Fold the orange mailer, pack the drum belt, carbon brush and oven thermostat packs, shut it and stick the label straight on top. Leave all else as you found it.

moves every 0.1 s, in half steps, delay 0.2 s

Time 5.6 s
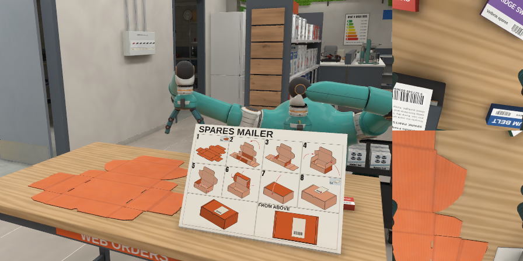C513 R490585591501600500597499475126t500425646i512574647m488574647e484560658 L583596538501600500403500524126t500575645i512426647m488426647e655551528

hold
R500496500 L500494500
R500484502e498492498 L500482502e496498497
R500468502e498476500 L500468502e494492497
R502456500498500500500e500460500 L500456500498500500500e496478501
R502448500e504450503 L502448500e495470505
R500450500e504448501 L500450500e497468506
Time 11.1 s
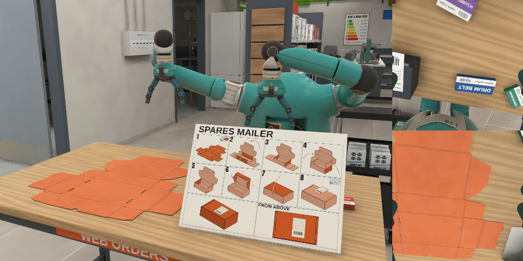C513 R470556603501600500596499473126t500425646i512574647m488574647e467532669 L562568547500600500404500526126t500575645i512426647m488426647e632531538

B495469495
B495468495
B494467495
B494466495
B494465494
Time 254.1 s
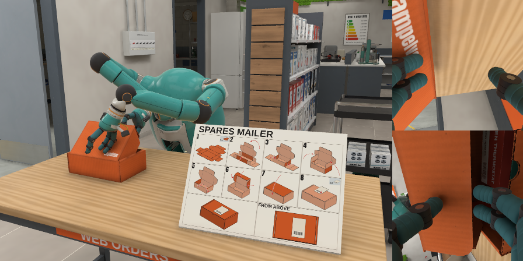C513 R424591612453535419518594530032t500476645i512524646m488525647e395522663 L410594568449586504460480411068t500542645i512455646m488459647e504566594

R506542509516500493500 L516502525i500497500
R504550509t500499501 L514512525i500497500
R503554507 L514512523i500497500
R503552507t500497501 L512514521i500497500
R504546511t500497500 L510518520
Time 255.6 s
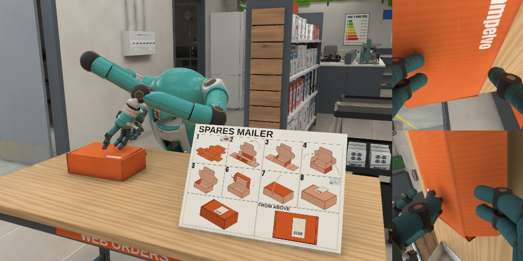C513 R423594629466563430536577552034t500474645i512525646m488526647e379519673 L419598589449586504460481411067t500542645i512457646m488459647e518573593

R448470519524498480500m500501500 Li500484501
R434476516525496484500 L500522500i500481502
R424484514525496484500 L507500497i500480502
R422488514525496484500 L516476493i500479502
R422488514527494485500 L530464493495500495500i500482501
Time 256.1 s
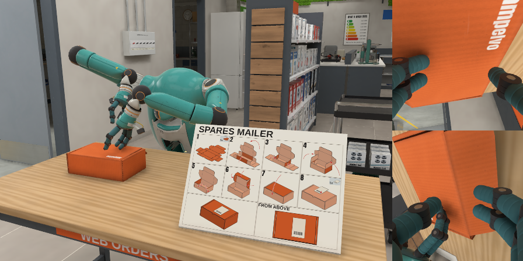C513 R411585636481582447548555568034t500474645i512525646m488524647e359515700 L419599590449586505459481411064t500542645i512463645m488459647e519573593

R422488514527494485500e478514565 L542458494494502491500i500497500
R422492516525496486500e485514550 L556468494493502484500i500504500
R428492513523496488500e490514533 L566474494492500480500i500511500
R458496506516498493500 L570476495490500478500i500512499
R487500502 L572476495490502478500i500510499
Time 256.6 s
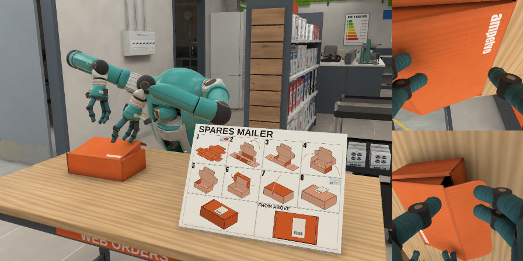C513 R390583641497595469552528581034t500474645i512525646m488524646e350520721 L429591589456590502457481412073t500542645i512445647m488459647e523567592

L572476495492502478500i500507499
L564480496494502479500
L537488497
L511498498499500496500
hold
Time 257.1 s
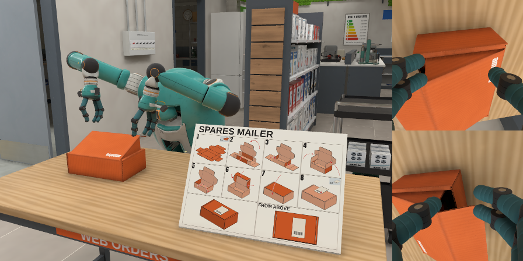C513 R385582642501597475552521583034t500474645i512525646m488524646e349521723 L449584587475597494453483414066t500542645i512458646m488459647e531558592

hold
hold
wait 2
L498500502
hold
hold
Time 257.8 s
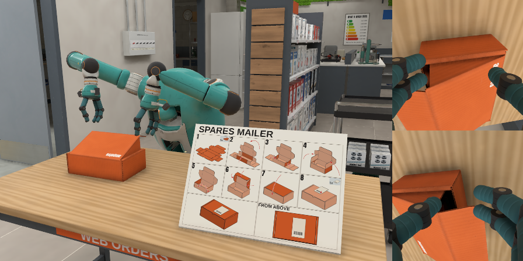C513 R385582642501597475552521583034t500474645i512525646m488524646e349521723 L450584587477597494452483414066t500542645i512459646m488459647e532557592

R506500499498498502500t500499500i500501500m500501500 L495502495
R544498492490496508500t500494500i500506500m500506500 L462504473503494507500
R585496481481494517500 L428506450505490515500
R604494477476494522500t500496500e536460427 L412508439505488517500
R606494477475494524500e549454413 L410510438505488517500
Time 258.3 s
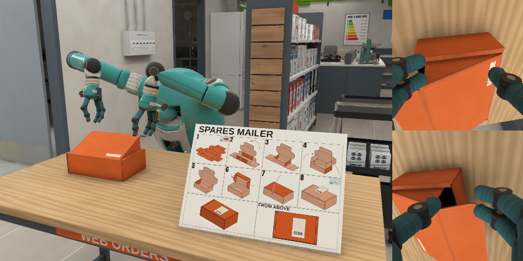C513 R389582642499596472550525583036t500473645i512526647m488526647e350520721 L447584585475597494454483413066t500542645i512459646m488459647e529558592

R606496477478494522500e565456402 L409514442505490519500
R602500478478494522500e578460399 L406522448505492519500
R585510483476496520500 L405530454505494519500
R565522490477498516500 L406536460503496519500
R545534496477498512500 L418540468503498517500
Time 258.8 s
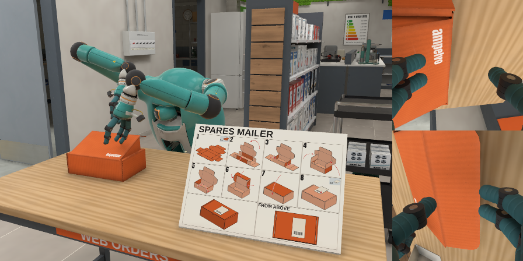C513 R416580634480585451536553576045t500469645i512531647m488530647e365509696 L422588569461592497466482408066t500542645i512459646m488459647e511561593

R531540498476500510500 L435536478502498513500
R522544500476500510500 L455538492500498508500
R518546503478500510500e566516441 L475538505499500504500
R513550505480500508500e621458462 L490534510
R507548505482500509500e687416488 L498528512
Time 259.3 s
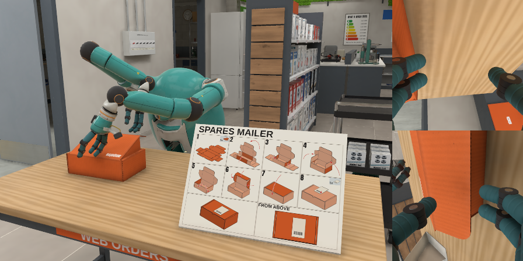C513 R428589632470567432527574562045t500469645i512531647m488530647e382510676 L402598562450587499470482406066t500542645i512459646m488459647e495565597

R497530504486502508500e662434504 L500516510
R493512503e574476506 L501508506
Re516492503 Li500498501
L498506502i500497501
Rt500501500i500499500m500499500
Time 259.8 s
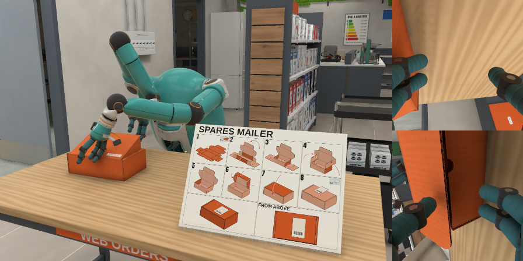C513 R430597632466554423521584550045t500469645i512531647m488530647e416499672 L401604565449586499470481407065t500542645i512461646m488459647e495568598

R498496491493500503500t500505500i500495500m500495500e496512491 Li500496500
R492492480480500507500e494530477
R489490473474502509500t500505500i500495500m500495500e494544466 Li500497500
R489490473473502511500t500505500i500495500m500495500e494548464 Li500497500
R492492480480500508500t500504500i500495500m500495500e497536475
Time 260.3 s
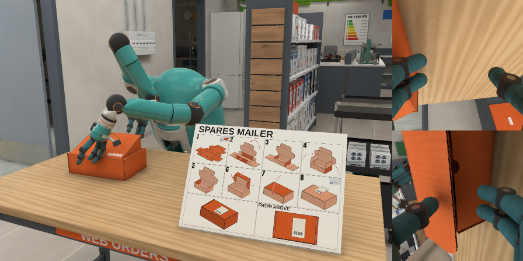C513 R429596630465548420519588544038t500472645i512527647m488527647e415501670 L400605565450586499469481407066t500542645i512460647m488459647e495569598

Rt500505499i500497499m500497499e498516489
Rt500514495i500490497m500490497
Rt500505499i500497499m500497499
Rt500509497i500492498m500492498 Li500498499
Rt500499503i500499502m500499502
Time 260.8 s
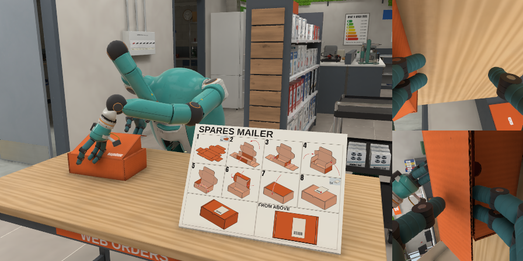C513 R427595626462535414514594532023t500481644i512520646m488520646e414509664 L400605565450586499469481407066t500542645i512459647m488459647e495569598

hold
Rt500499503i500499502m500499502
Rt500503501i500496501m500496501
Rt500505500i500495500m500495500
Rt500506500i500495500m500495500
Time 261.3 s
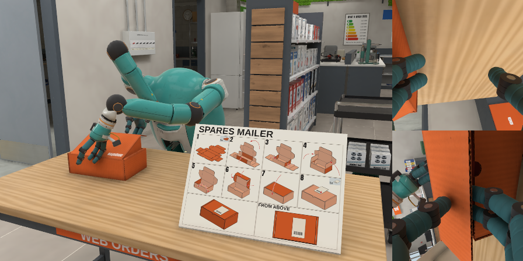C513 R427595626462535414514594532015t500484645i512516647m488516647e414509664 L400605565449586499469481407066t500542645i512458646m488459647e495569598

Rt500506500i500494500m500494500 Li500499500
Rt500501500i500494500m500494500
Rt500509496i500493497m500493497 Li500499501
Rt500520489i500486492m500485492
Rt500529481i500479488m500479488
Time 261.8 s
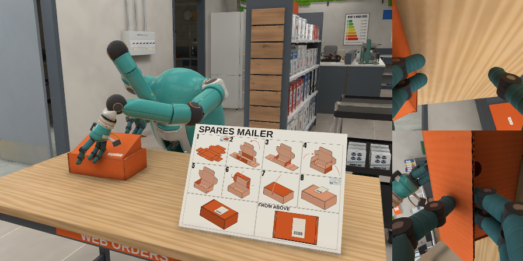C513 R427594626462535414514594532005t500489647i512511648m488511648e414509664 L400605565449586499470481407066t500542645i512459646m488459647e495569598

R500500500500500500500t500529481m500479488
Rt500528483i500479489m500479489
Rt500526485
Rm500478489 Li500500499
Rt500525485
hold
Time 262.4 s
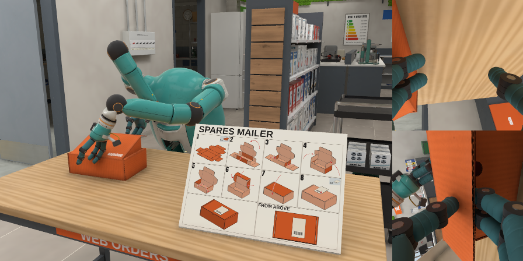C513 R427594626462534414514594531000t500493644i512509646m488509646e415509664 L400605565449586499470481407066t500542645i512459647m488459647e495569598

R500490498e485496505
R498472498e463490513
R497462493498500500500e460482519
R496460491496500501500e466482520
R494462487493500503500e465492514 Li500500501
R493462482491500504500e470496511
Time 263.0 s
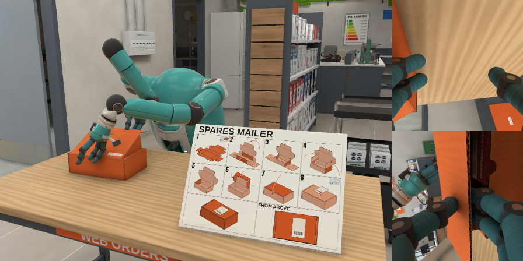C513 R426588625462534414514594531000t500493644i512508645m488508646e409507667 L400605565449586499469481407066t500542645i512459646m488459647e496569598

R490470478487500506500e489498504 Li500501500
R487476471480500508500i500482491m500481490 Li500501500
R487488469480500508500t500512494i500491496m500491496
R487504469487500506500t500499500i500500501m500500501
R488512477t500499500i500502500m500502500
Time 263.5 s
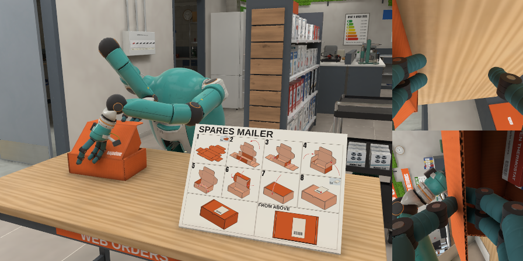C513 R424580619460520410508598518000t500493644i512507645m488507646e404506669 L400604565449586499470481407066t500542645i512460647m488459647e496569598

R492514486502500498500t500498500i500503500m500503500 Li500497500
R497514493505500497500t500497499i500503499m500503499
R497514495507500497500t500490500i500509500m500509500 Li500496500
R497514495509500498500t500483500i500515500m500514500
R499514496509500498500t500482501i500512501 Li500496500
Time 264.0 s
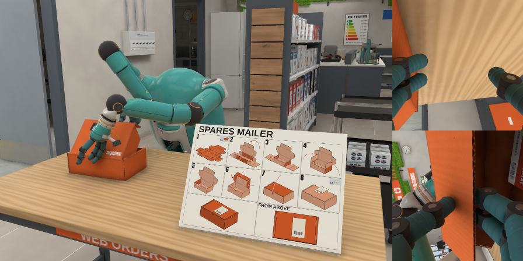C513 R422582615460518410508598516004t500489644i512511646m488511646e404509666 L400604565449586499470481407065t500542645i512461647m488459647e495569598

R499514496507500497500t500486501
R498514498507500497500t500491501 Li500495499
R498514498507500495500t500496501
R499514496507500495500t500500501
R497512493507500497500t500503500 Li500494500
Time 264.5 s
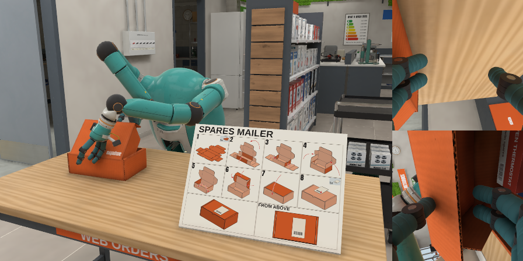C513 R422586614461524411510597522039t500468645i512524646m488524646e402509667 L400604565449586499469481407065t500542645i512461647m488459647e495569598

R497512493509500498500t500505500e481506503
R497510495t500506500e482510501
R498508498t500508500 Li500494500
Rt500508500 Li500493500
Rt500509499
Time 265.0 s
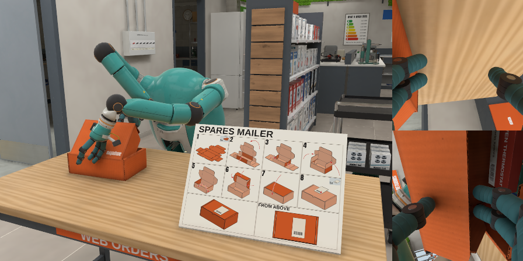C513 R421589614462530413512595527040t500468646i512524646m488525646e399511667 L400604565449586499470481407065t500542645i512460646m488459647e495569598

Rt500508499
Rt500508499
Ri500499500m500499500 Li500493500
R499506496505500497500t500503499i500501500m500501500
R498508498509500496500t500497500i500504500m500504500
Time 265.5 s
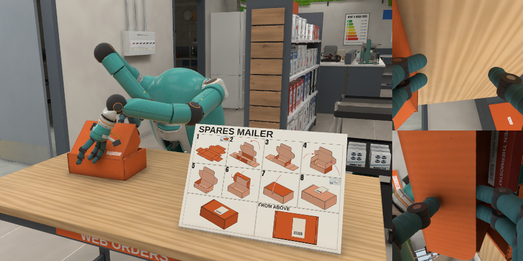C513 R421589614462530413512595527035t500473646i512525646m488525646e399511667 L400604565449586499470481407065t500542645i512460647m488459647e495569598

R500510500511500496500t500493500i500508500m500508500 Li500492500
R500510500511500496500t500493500i500509500m500508500
R500508498511500496500t500494500i500506500
R500508500511500496500
R500508500513500494500 L506488513
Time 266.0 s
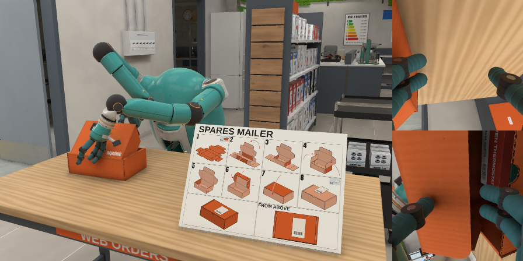C513 R422590615463536415515593533050t500465645i512532647m488532646e398510668 L400604565449586499470481407066t500542645i512460647m488459647e495569598

R502506502516500493500 L515470531
R501506504518500493500t500502500 L519460542
R503508505518500493500t500503500 L520462544
R502506502513500494500t500504500 L520462546
L520464544i500493499
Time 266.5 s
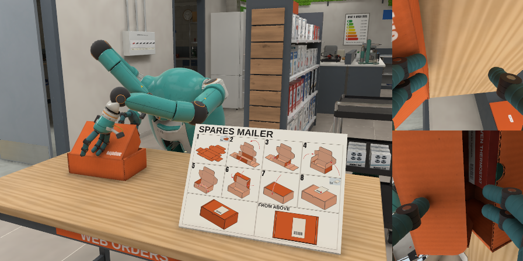C513 R423592617464548420520588544056t500461645i512534647m488534646e395508671 L403597571449586499470481407066t500542645i512459647m488459647e500568596

R500512498504500499500t500502501 L517474538
R502524502507500497500t500501501 L513492529
R503536507509500496500 L510504524
R502544509t500498501 L509508526
R503546507504500499500t500497501 L511510527
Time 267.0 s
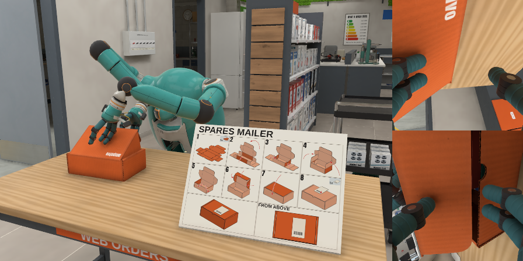C513 R423595618466553422522585548050t500467645i512534647m488534646e393508671 L408590580449586499470481407066t500542645i512460646m488459647e506566594

R503546507t500496501 L512512525i500493501
R501534504 L512514525
R501520504t500496500e510512490 L510516522i500496501e510518502
R501508504 L507512516i500498500
Rt500497500 Li500499500
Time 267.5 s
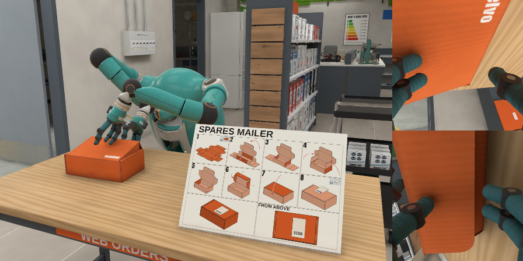C513 R424606621466556424523583551051t500466646i512534647m488534646e395517665 L411593588449586499470481407068t500542645i512455647m488459647e510569594

Rt500500499 Li500499500
Rt500501500 Li500500501
hold
R499496496491500504500t500501500 L496488489i500501500
R497492493478500510500 L490470476i500501500
R499482494476500510500 L483472458i500503499
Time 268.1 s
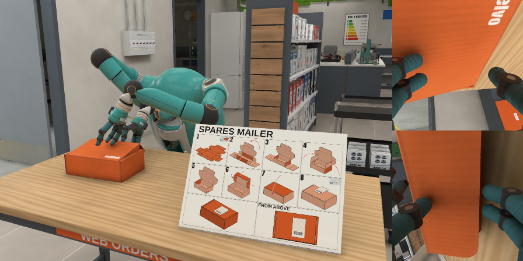C513 R425607621467556424523583551053t500464646i512534647m488534646e396517664 L412594590449586499470481407067t500542645i512456647m488459647e511570594

R499470494480500507500 L475492440
R499462496489500506500 L469506429
R498456498493500503500t500502500i500498500m500499500 L467510427i500501500
R500462500496500501500t500505500i500495500m500495500 L469514429
R502474502496500501500 L469516429
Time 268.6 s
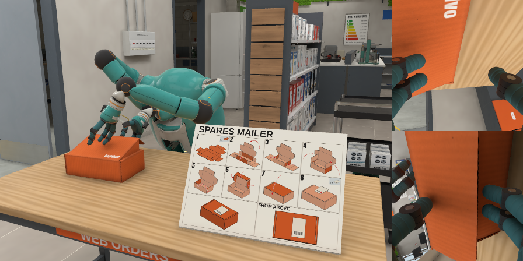C513 R424600619463540416516592536053t500464645i512534647m488534646e400517662 L406591577450586500469482407066t500542645i512459646m488459647e503566595

R501482504495500503500t500505500i500495500m500495500 L476524445
R501482504t500505500i500495500m500495500 L486532467
R503482505498500502500t500505500i500495500m500495500 L495538485
R503482505496500501500t500505500i500495500m500495500 L499538496
R502482502496500501500t500505500i500495500m500495500 L502534502
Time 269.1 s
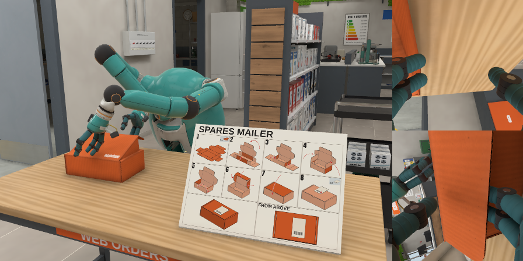C513 R424592620463536414514593533041t500470646i512528647m488529646e400512665 L399597561450586500469482407066t500542645i512459646m488459647e491563598

R500482500496500501500t500505500i500495500m500495500e507484507 L503524507
R500482500496500501500t500505500i500495500m500495500 L503512507
R500484500495500503500t500505500i500495500m500495500
R499486496493500503500t500505500i500495500m500495500 L502506502i500497500
R497488493491500502500t500505500i500495500m500495500
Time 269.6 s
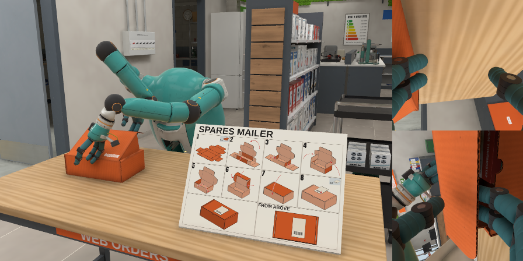C513 R425587621462532413513595529027t500478646i512521647m488522646e402509667 L400604562449586499469481407065t500542645i512461646m488459647e493567598

R497492495493500503500t500505500i500495500m500495500 Li500495500
R498496498t500505500i500495500m500495500
R500498500t500505500i500494500m500495500 Li500496500
Rt500505500i500494500m500495500
Rt500505500i500494500m500495500
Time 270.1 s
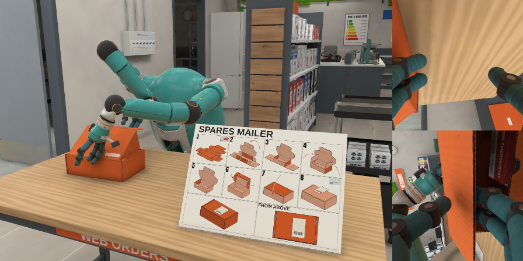C513 R424584619462526411511596524013t500485645i512515647m488515647e402508667 L400605562450586499469482407066t500542645i512460646m488459647e493567598

Rt500505500i500494500m500495500
R497496493493500503500t500505500i500494499m500494500
R494488487484500507500t500502499i500497498m500498499
R492490480482502507500t500513493i500489494m500490495
R488498475489502504500t500519489i500484492m500485492
